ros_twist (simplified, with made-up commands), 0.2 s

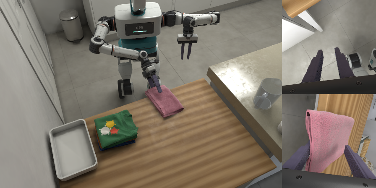R 589 64 824, 79 29 -54, 51 18 84, 84. L 338 300 872, 21 -2 -98, -10 -100 0, 31. Base. Camera 1497 -130 1952, -63 6 -78, 12 99 -2

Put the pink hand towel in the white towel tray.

right_twist: {linear: {x: -0.011, y: -0.004, z: 0.037}, angular: {x: 0.00, y: 0.00, z: 0.00}}
right_gripper: {position: 0.072}
left_twist: {linear: {x: 0.000, y: 0.000, z: 0.000}, angular: {x: 0.00, y: 0.00, z: 0.00}}
left_gripper: {position: 0.031}
cmd_vel: {linear: {x: 0.000, y: 0.000}, angular: {z: 0.00}}
